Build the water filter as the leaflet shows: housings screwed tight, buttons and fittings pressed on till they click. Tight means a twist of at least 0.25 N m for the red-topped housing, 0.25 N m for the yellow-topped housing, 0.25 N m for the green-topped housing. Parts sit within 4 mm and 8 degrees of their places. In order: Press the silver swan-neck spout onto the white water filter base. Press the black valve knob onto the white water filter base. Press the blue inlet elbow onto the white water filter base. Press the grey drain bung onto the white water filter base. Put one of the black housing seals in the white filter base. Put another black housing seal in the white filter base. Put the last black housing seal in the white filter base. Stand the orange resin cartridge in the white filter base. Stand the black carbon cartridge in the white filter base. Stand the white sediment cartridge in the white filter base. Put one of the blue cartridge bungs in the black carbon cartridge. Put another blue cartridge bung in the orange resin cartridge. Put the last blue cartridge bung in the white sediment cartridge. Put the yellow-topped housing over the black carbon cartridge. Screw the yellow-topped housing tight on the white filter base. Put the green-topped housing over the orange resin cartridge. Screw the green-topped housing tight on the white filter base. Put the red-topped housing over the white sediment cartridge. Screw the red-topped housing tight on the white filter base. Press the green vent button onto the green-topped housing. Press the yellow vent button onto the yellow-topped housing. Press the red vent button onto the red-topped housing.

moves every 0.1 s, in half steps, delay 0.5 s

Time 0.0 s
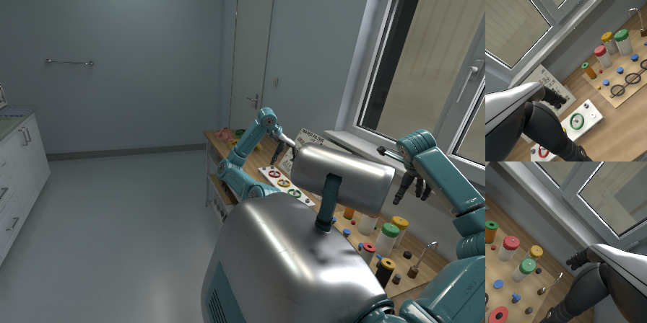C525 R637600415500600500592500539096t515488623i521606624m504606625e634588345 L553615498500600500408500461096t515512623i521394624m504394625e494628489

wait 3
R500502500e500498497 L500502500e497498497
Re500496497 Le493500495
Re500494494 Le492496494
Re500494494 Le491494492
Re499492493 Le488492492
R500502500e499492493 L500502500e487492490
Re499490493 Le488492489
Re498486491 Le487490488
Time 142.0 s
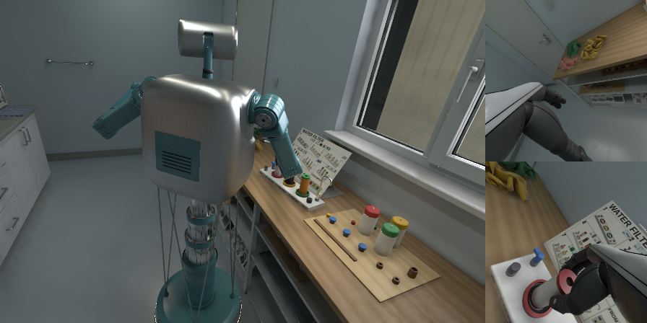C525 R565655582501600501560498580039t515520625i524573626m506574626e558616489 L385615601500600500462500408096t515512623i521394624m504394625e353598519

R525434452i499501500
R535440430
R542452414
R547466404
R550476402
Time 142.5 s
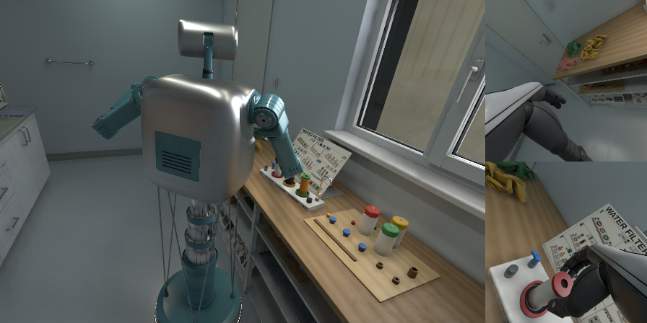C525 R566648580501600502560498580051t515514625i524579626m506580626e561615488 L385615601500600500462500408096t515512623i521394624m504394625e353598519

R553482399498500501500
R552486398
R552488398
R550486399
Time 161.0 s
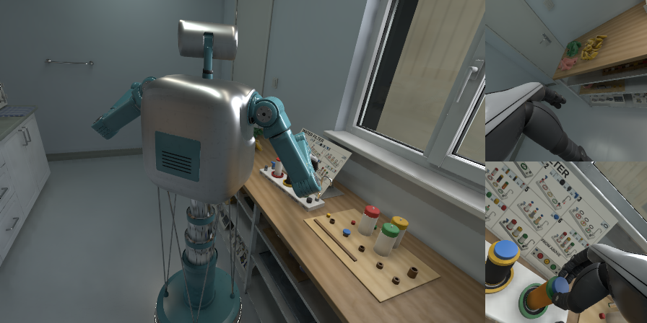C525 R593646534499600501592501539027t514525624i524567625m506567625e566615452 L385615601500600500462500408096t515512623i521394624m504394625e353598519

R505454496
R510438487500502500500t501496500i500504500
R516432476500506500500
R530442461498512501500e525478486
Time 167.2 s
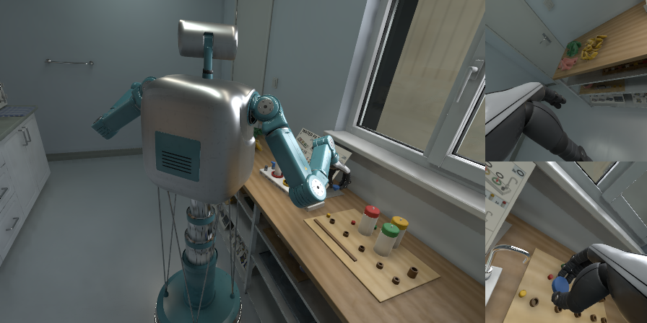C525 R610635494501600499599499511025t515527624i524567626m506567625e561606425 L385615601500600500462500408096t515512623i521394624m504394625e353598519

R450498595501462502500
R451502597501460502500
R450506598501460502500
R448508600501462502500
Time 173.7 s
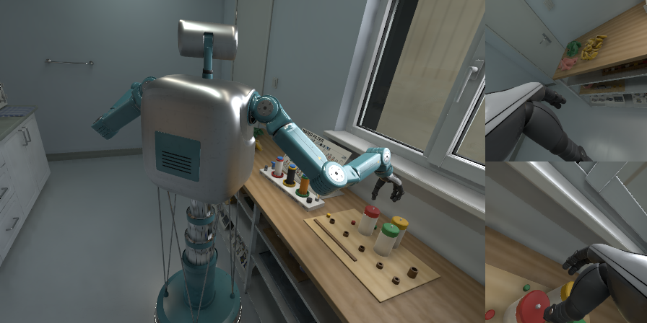C525 R663636467500600501600500502071t515504624i524590625m506589625e576594428 L385615601500600500462500408096t515512623i521394624m504394625e353598519

R505506496
hold
hold
R498522501
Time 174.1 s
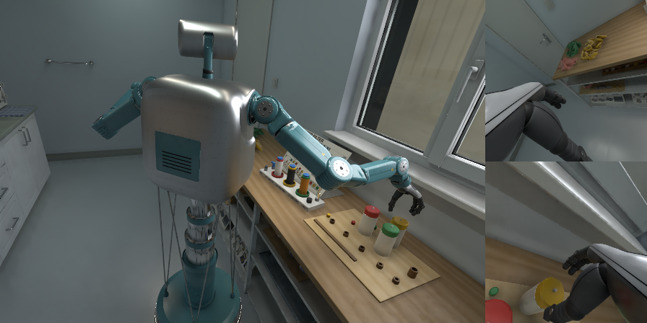C525 R672642455499600500599501489071t515504624i524590625m506589625e580592431 L386615601500600500462500408096t515512623i521394624m504394625e353598519

R498544501
R498550501
R500542500502500499500
R500532500
R500522500
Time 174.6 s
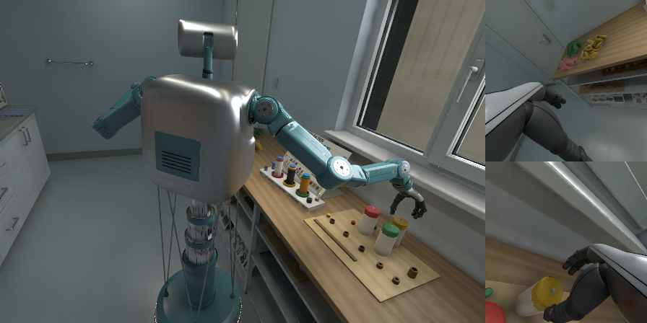C525 R673643455500600500599500489071t515504624i524590625m506590625e580592432 L385615601500600500462500408096t515512623i521394624m504394625e353598519

R500512500
hold
hold
hold
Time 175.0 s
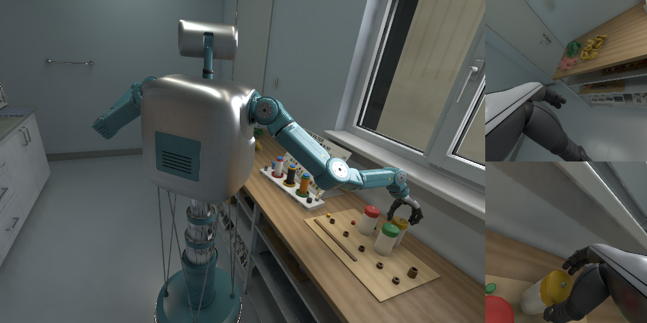C525 R673652455500600500599500488071t515504624i524590625m506589625e580595435 L386615601500600500462500408096t515512623i521394624m504394625e353598519

Rt500506500i500493500m500495500
hold
Rt500506500i500493500m500495500
Rt500505500i500494500m500495500
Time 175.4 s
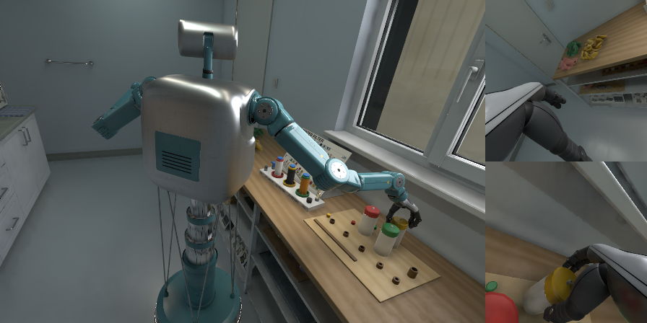C525 R673655455500600500599500489071t515504624i524590625m506589625e580596435 L385615601500600500462500408096t515512623i521394624m504394625e353598519

Rt500505500i500494500m500495500
Ri499500500m500495500
Rt500499500m500495500
Rt500507500i499496500m500497499
R500488500t500516499i499491500m500494499
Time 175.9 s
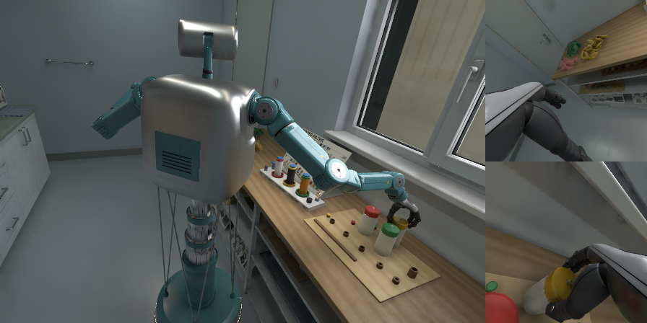C525 R673655455500600500599500488058t516510624i524582625m506584625e580596435 L385615601500600500462500408096t515512623i521394624m504394625e353598519

R498462501t501524497i499489499m500491498
R498434504t501522497
R497414508t502522497i499488499m500489498
R492404515500496500500
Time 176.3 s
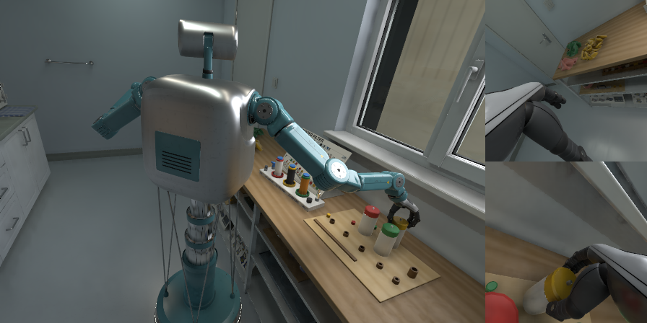C525 R673655455500600500599500488056t515510624i523581625m506580625e580596435 L385615601500600500462500408096t515512623i521394624m504394625e353598519

R487402525500494500500
R479406539498490501500e508472485
R470416557498486501500e511476491
R462438572500484500500e509486498
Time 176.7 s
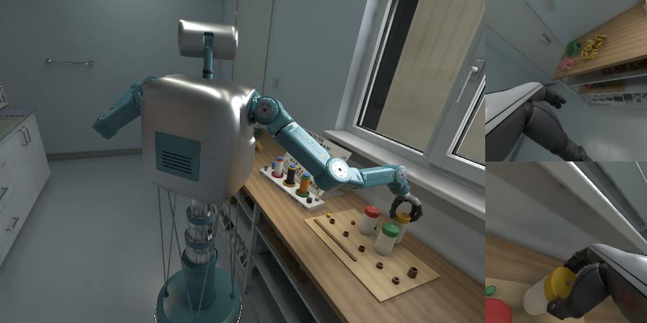C525 R672642455501600501599500489053t515512625i523580625m506580625e580593432 L385615601500600500462500408096t515512623i521394624m504394625e353598519

R455460586501480502500
R450480593501478502500
R450494595501478502500
R449502597500478500500
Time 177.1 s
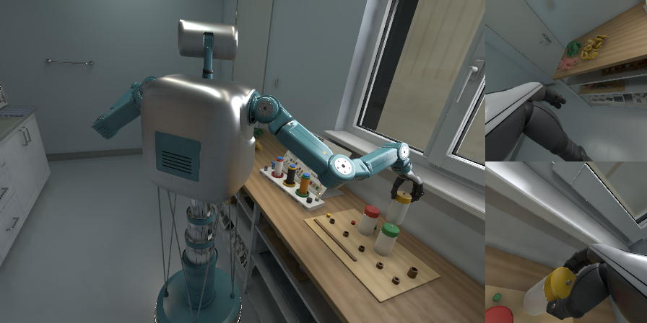C525 R668623464501600500600499496053t515512625i523580626m506580625e581588428 L385615601500600500462500408096t515512623i521394624m504394625e353598519

R449504597500476500500
R447504595501476502500e517486520
R449504594501476502500
R447502595501476502500
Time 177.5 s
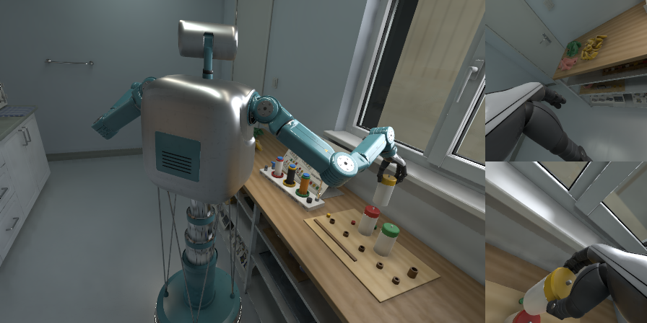C525 R658617483501600500599499511053t515512625i523580626m506580625e582587430 L386615601500600500462500408096t515512623i521394624m504394625e353598519

R445502592501478502500
R437498586500478500500
R425494575500476500500
R417490566503476500500
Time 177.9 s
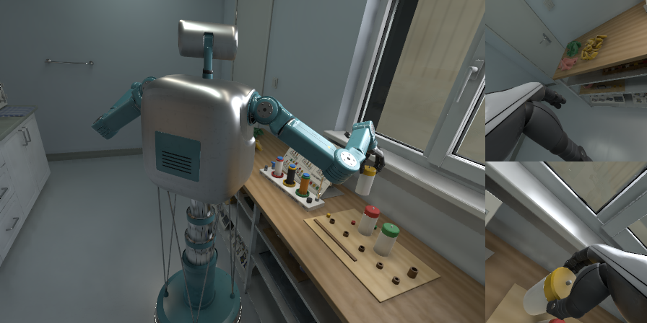C525 R647618503501600500596500528053t515512625i523580626m506580625e586585435 L386615601500600500462500408096t515512623i521394624m504394625e353598519

R413490561501476502500
R410490561501476502500
R410488561501478502500
R409488560501478502500
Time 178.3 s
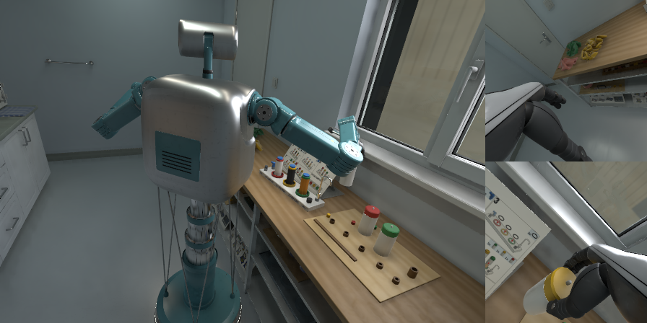C525 R633618522501600499590500544053t515512625i523580626m506580625e590582442 L386615601500600500462500408096t515512623i521394624m504394625e353598519

R410488558501476502500
R410490561500476500500
R410492561500478500500
R413496559501478502500
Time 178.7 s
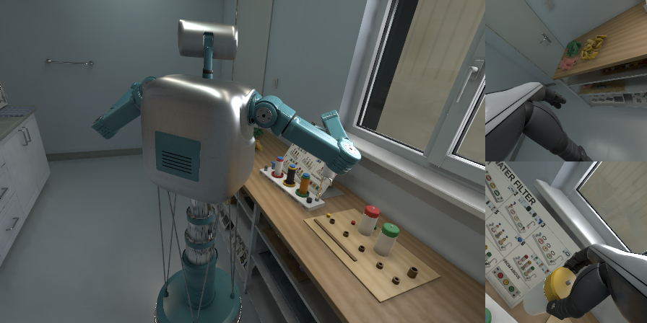C525 R614616535501600500581500558053t515512625i523580626m506580625e591585449 L386615601500600500462500408096t515512623i521394624m504394625e353598519

R418500555501480502500
R433508544501484502500
R454518529500488500500
R475518516500492500500
